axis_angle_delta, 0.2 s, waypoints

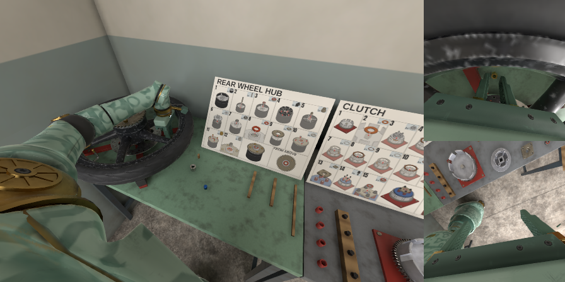R 313 -477 341, 1 1 -100, 1 -100 -1, 110. L 483 518 32, -1 1 -100, -90 -43 0, 22. Base. Head 35 45. Camera 151 47 530, 58 41 -71, 57 -82 0

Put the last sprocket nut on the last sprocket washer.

right position: 0.0 0.0 0.0
left position: -0.1 0.0 -1.1; rotation: 0.03 0.03 1.00 0.7
head: -0.2 0.1
